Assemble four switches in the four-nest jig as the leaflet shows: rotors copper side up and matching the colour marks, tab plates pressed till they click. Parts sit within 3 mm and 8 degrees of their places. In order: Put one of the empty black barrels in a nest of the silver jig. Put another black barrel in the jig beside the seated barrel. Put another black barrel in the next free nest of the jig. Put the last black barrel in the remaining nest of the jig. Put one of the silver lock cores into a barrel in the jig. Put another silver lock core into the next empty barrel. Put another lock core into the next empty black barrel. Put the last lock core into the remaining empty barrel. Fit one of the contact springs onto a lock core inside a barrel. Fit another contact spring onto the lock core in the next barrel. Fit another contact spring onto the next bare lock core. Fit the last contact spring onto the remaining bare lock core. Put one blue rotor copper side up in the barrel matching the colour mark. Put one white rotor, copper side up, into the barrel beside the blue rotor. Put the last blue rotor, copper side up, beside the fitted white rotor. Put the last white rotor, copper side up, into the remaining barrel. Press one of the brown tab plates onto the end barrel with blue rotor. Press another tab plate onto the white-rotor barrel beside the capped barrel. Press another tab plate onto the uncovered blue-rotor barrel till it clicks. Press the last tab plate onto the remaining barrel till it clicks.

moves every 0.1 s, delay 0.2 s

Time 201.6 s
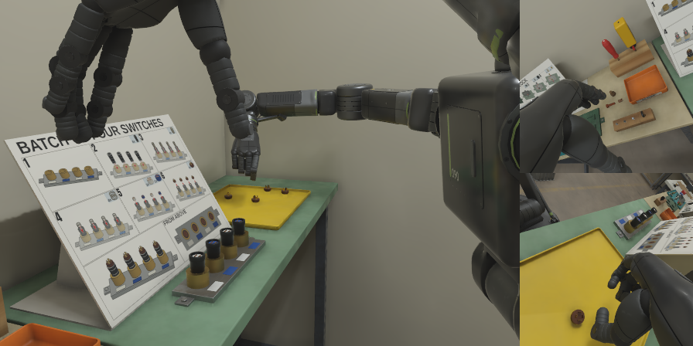C513 R498572528500600499502499400017t517524606i517570607m506544574r490540566l479539559e567519534 L486509327500600500599500487096t515512623i521394624m504394625r487393622l472396602e549511278

R501511501
hold
hold
hold
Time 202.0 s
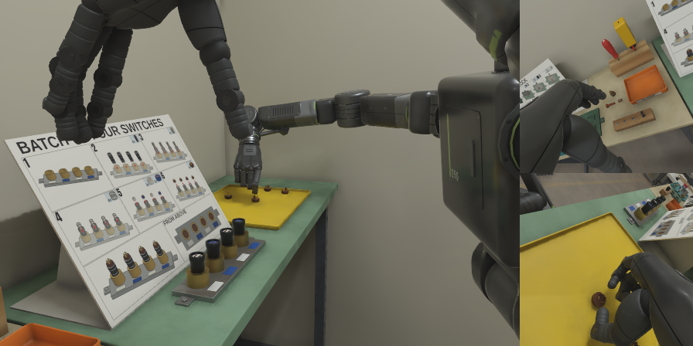C513 R499580531500600500500500400017t517524606i517570607m506544574r490540566l479539559e567522534 L486509327500600500599500487096t515512623i521394624m504394625r487393622l472396602e549511278

hold
hold
hold
R500499498
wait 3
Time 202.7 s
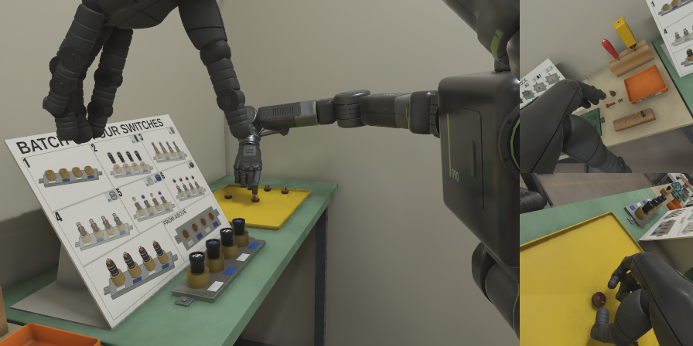C513 R499580531500600500500500400017t517524606i517570607m506544574r490540566l479539559e567522534 L486509326500600500599500487096t515512623i521394624m504394625r487393622l472396602e549511278

R501504498
R501509497
R501511497
R501510498
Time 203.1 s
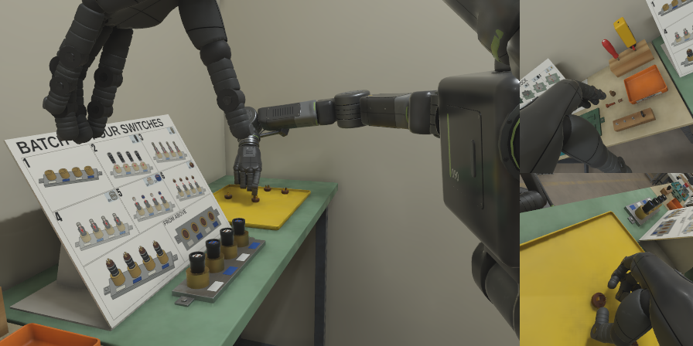C513 R499582530500600500500500400017t517524606i517570607m506544574r490540566l479539559e567523534 L486509326500600500599500487096t515512623i521394624m504394625r487393622l472396602e549511278

R501506499
hold
hold
hold
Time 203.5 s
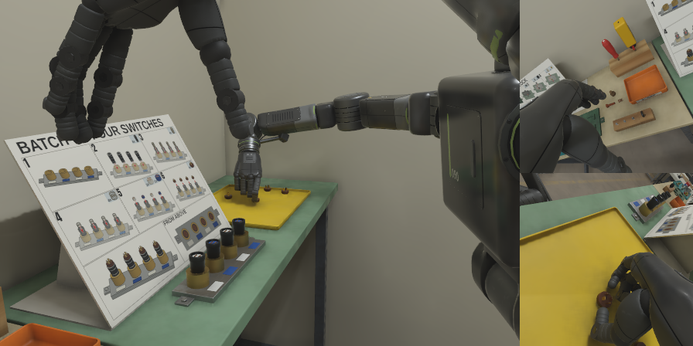C513 R499585530500600500500500400017t517524606i517570607m506544574r490540566l479539559e567524534 L486509326500600500599500487096t515512623i521394624m504394625r487393622l472396602e549511278

Rt500506500i500495500
Rt500511500i501489500
Rt500511500i501489500
Rt500500499i500499499
Rt501502497i501498497m500500498r500500497l500500498
Rt501506496i501495496m500500497
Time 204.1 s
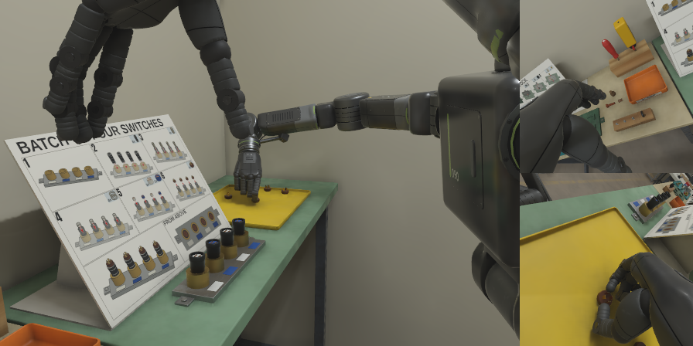C513 R499585530500600500500500400008t517530608i518563609m506544574r490540566l479539559e567524534 L486509326500600500599500487096t515512623i521394624m504394625r487393622l472396602e549511278

R500496500t501506497m500500497r500500497l501500497
R501489500t501508497i501493498m500500497r500500497
R501479497500502500500m500500497r500500497l501500498
R501469494500505500500m500500497r500500497l500500498e508486505
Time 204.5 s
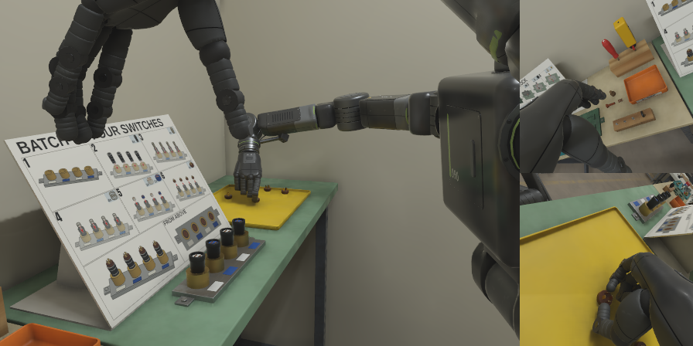C513 R499585530500600500500500400008t518530606i518563607m506544571r490540563l479539557e567523534 L486509327500600500599500487096t515512623i521394624m504394625r487393622l472396602e549511278

R500464486500507500500t500506498i501495498m500500497r500500497l500500498e512484506
R499464476500509500500t500503499i501497499m500500497l500500498e514485506
R498469464500511500500m500500497r500501498l500501498
R497475454500513500500m500501498
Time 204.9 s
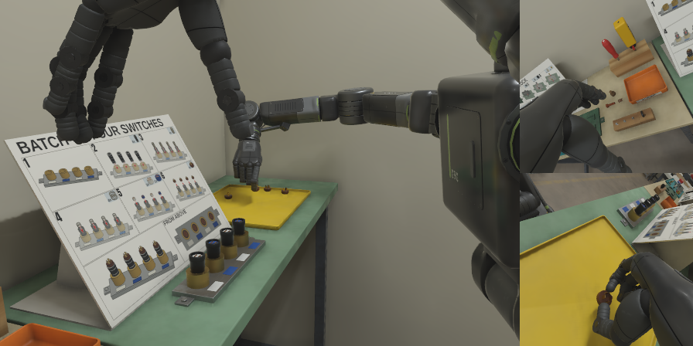C513 R498573526500600500493500400008t518530607i518563608m506544567r490540559l479540554e571518536 L486509326500600500599500487096t515512623i521394624m504394625r487393622l472396602e549512278

R497484446500515500500t500504498i500496498m500501500r499502499l500501499
R496490441499517500500
R496495439499518500500t500505498i500495498e503495501
R496497438499518500500t500506498m500500499r500501499e498494499
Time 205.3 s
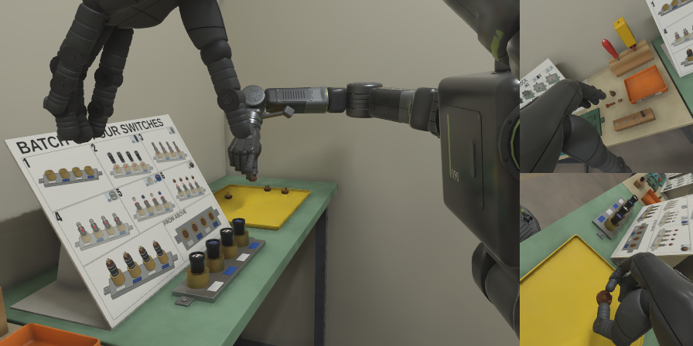C513 R497565507500600501475501403009t517530607i518563608m506545565r490542557l479541552e576516538 L486509326500600500599500487096t515512623i521394624m504394625r487393622l472396602e549511278

R496499438500517501500t500507497i501494497m500500498l500501499e493493497
R496499438500517501500t501507497i501493497e487491494
R496500438499517500500t501508496i501492496e481490491
R496501439499516500500t501509496e475488487
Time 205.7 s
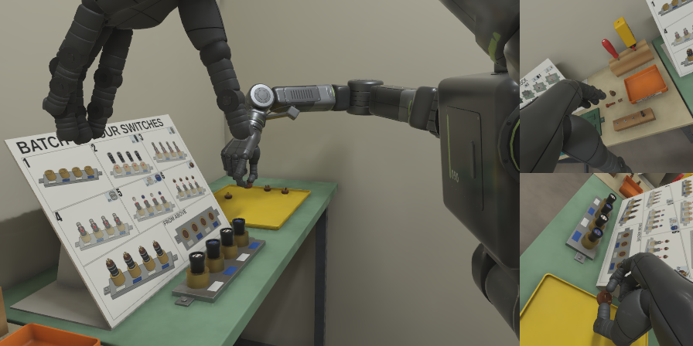C513 R494564483500600501453501412009t517531607i518563608m506545564r490543557l478542552e573513536 L486509326500600500599500487096t515512623i521394624m504394625r487393622l472396602e549512278

R497503444499513500500r500501499e472488484
R497504451500511501500
R498507462500508501500
R499509475t500506497i501494497
